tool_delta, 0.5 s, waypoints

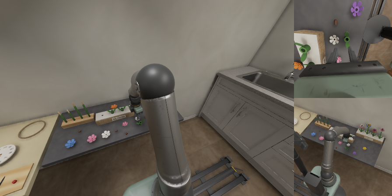R -76 575 489, 0 100 0, 51 0 -86, 33. Base. Camera 666, 0 63 78, 100 0 0

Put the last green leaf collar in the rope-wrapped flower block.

R517518515500500498500
